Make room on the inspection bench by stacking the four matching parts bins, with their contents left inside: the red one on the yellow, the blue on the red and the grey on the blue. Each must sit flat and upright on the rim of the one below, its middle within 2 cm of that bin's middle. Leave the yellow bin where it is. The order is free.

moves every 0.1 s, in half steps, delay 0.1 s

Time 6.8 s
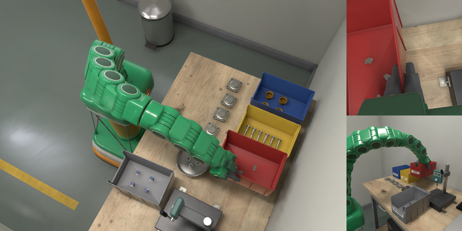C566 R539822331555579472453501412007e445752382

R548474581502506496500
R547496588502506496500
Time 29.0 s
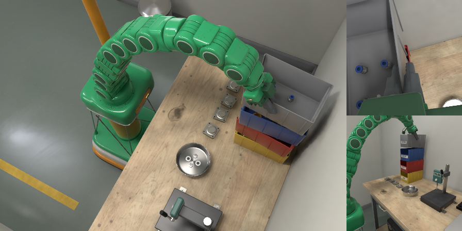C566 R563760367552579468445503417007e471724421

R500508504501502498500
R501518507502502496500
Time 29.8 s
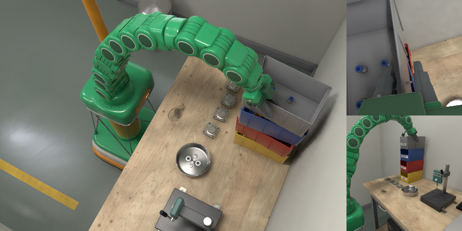C566 R563765368553578467444503418033e470725423

hold
R494490504501500498510
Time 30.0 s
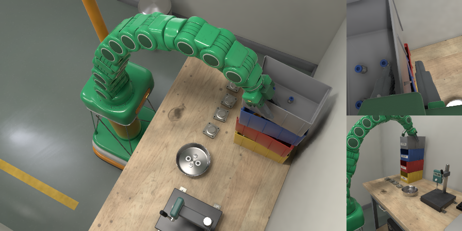C566 R563765368553578467444503417033e470725423

R485478509500500500530
R476464516
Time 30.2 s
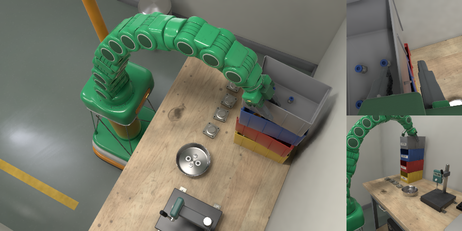C566 R562763368553578467444504418050e469724424

R470456520500500500533
R461444525
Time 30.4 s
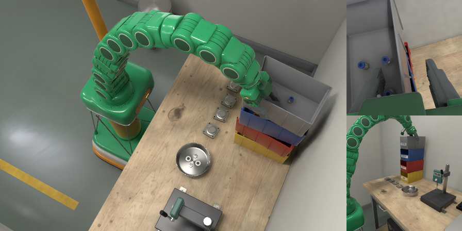C566 R559758371553578467444503417077e466722426

R454438530500500500517
R446448535
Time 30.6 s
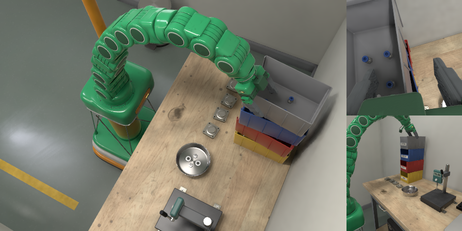C566 R553751374553578467444503417094e461718429

R441462540
R445470537
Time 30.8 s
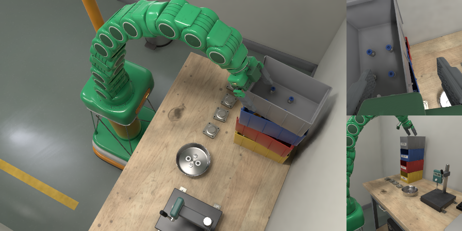C566 R549748377553578467444503417094e455715433

R454478532
R467486525
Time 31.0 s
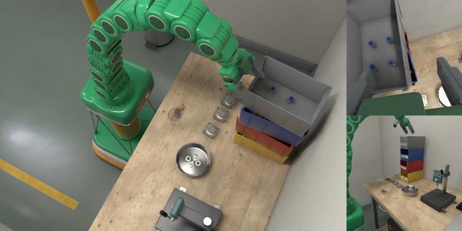C566 R543745381554578467444503417094e450713437

R477488518
R487492510
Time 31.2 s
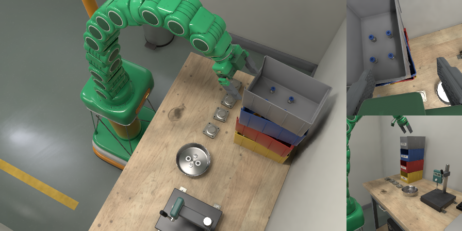C566 R540744384553578467444503417094e448712439

hold
hold
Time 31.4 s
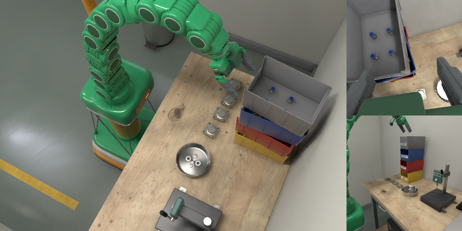C566 R539743384553578467444503417094e447712439

hold
hold
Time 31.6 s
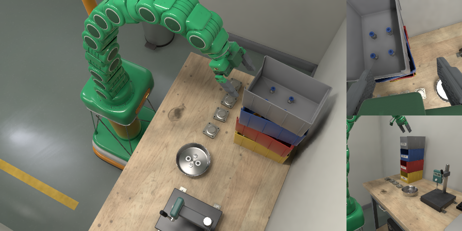C566 R539743384553578467444503418094e447712439

hold
hold
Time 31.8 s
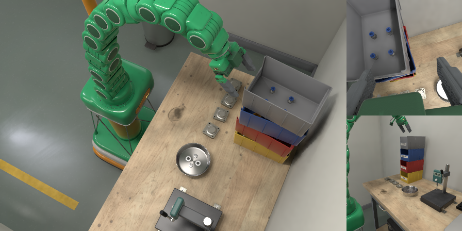C566 R539743384553578467444503418094e447712439

hold
hold
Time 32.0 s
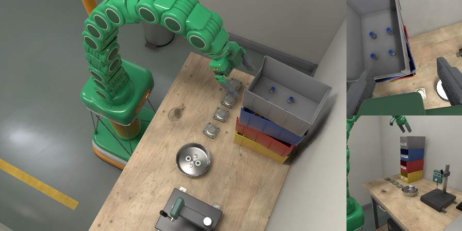C566 R539743384553578467444503418094e447712439

hold
hold
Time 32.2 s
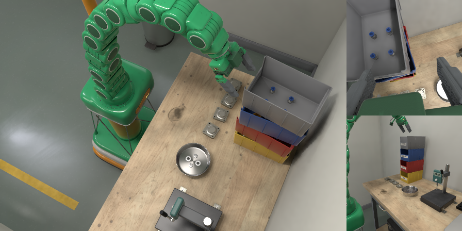C566 R539743384553578467444503418094e447712439

done
